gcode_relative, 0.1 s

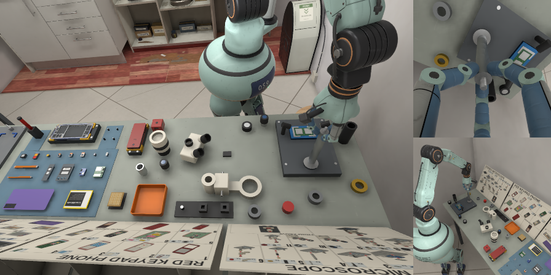R 435 -200 1005, -1 2 -100, -69 72 2, 14, tips 0 -13 146, 13 8 146, -15 9 146. Base. Camera 549 -637 1514, -52 34 -79, 67 73 -13

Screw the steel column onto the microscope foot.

G91 G1 X-0.3 Y0.3 Z-1.0 A0.0 B0.0 C-0.8 S32.5
